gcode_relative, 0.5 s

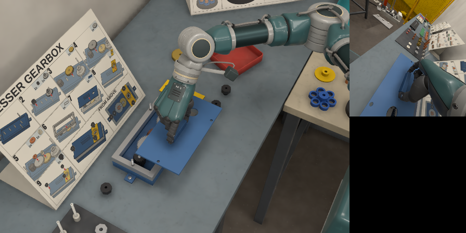R 498 -102 112, 1 0 -100, -1 100 0, 40, tips 15 9 125, 15 82 125, 6 44 63, -10 42 56, -22 41 51. Base. Camera 171 486 1043, 30 -53 -79, -87 -50 0

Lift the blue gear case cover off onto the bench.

G91 G1 X-67.9 Y-13.8 Z-49.2 A-0.1 B0.0 C0.0 S24.9
M100 (ring) -0.9 1.7 -0.8
